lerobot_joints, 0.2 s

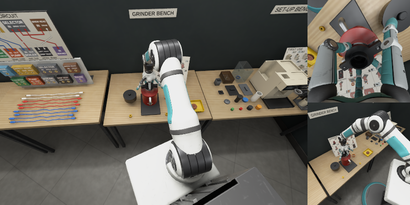R joints 10 54 79 0 47 10, 686 -110 215, 0 0 -100, 94 -34 0, 69, tips 0 -42 146, 96 -31 143, 25 35 146, -24 34 146, -100 -33 140. Torso joints 831. Base. Camera 10 156 1007, 52 -24 -82, -41 -91 0
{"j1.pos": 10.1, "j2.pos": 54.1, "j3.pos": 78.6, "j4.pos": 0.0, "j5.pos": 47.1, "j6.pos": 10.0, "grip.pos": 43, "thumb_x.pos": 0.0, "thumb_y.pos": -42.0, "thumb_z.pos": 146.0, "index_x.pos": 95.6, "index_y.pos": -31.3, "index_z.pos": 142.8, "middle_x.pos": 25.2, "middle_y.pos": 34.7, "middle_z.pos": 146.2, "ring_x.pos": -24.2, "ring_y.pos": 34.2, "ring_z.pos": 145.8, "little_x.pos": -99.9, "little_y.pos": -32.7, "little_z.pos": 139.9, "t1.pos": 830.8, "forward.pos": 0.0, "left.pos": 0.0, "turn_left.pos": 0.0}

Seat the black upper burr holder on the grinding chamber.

{"j1.pos": 10.1, "j2.pos": 54.3, "j3.pos": 78.6, "j4.pos": 0.0, "j5.pos": 46.9, "j6.pos": 10.0, "grip.pos": 34, "thumb_x.pos": 0.0, "thumb_y.pos": -24.3, "thumb_z.pos": 140.2, "index_x.pos": 100.3, "index_y.pos": -32.2, "index_z.pos": 139.2, "middle_x.pos": 16.8, "middle_y.pos": 19.9, "middle_z.pos": 141.2, "ring_x.pos": -16.4, "ring_y.pos": 21.4, "ring_z.pos": 141.0, "little_x.pos": -99.7, "little_y.pos": -32.6, "little_z.pos": 140.4, "t1.pos": 830.9, "forward.pos": 0.1, "left.pos": 0.1, "turn_left.pos": 0.0}
